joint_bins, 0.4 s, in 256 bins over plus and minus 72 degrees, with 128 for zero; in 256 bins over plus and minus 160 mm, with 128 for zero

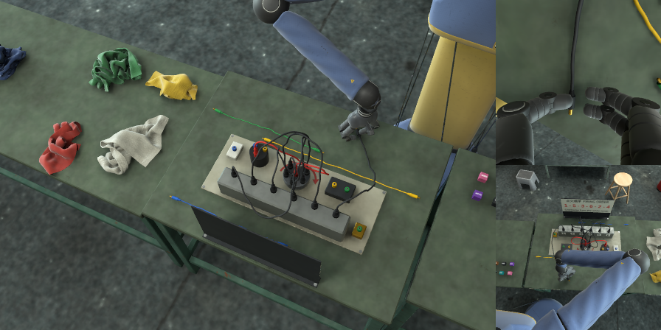R joints 78 48 -121 125 -66 -30 -148, 462 -279 883, -1 -9 -100, 69 -72 6, 17, tips 0 -21 159, 15 19 160, -15 19 160. Torso joints 931. Base. Camera 1499 11 2623, -36 -31 -88, -50 86 -9

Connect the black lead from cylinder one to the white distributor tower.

127 128 128 128 128 128 130 29 128 128 128 128 128 128 128 128 128 128 128 128 128
